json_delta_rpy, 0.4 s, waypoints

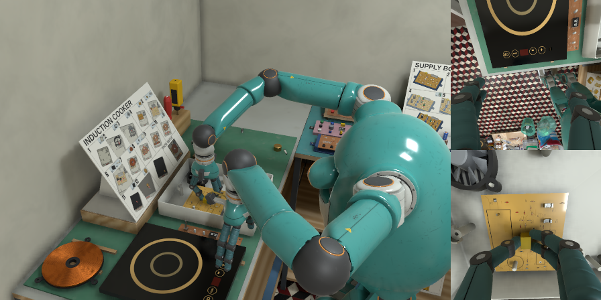R 518 -36 46, -2 2 -100, -100 6 2, 11, tips 0 -14 145, 12 14 146, -12 13 146. L 346 289 198, 0 -1 -100, -26 -96 1, 126, tips 0 75 145, 12 -74 147, -12 -74 147. Base. Camera 205 1040 976, 19 -81 -55, -97 -23 1

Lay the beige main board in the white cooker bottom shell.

{"right": {"position": {"x": 0.0, "y": 0.3, "z": -8.5}, "grip": 0.00, "thumb": {"thumb_x": 0.0, "thumb_y": 13.1, "thumb_z": -6.1}, "index": {"index_x": 0.0, "index_y": -9.4, "index_z": -3.5}, "middle": {"middle_x": 0.0, "middle_y": -11.9, "middle_z": -4.9}}, "left": {"position": {"x": -0.1, "y": 0.0, "z": 0.0}}, "base": {"forward": -0.1, "left": -0.1, "turn_left": 0.0}}
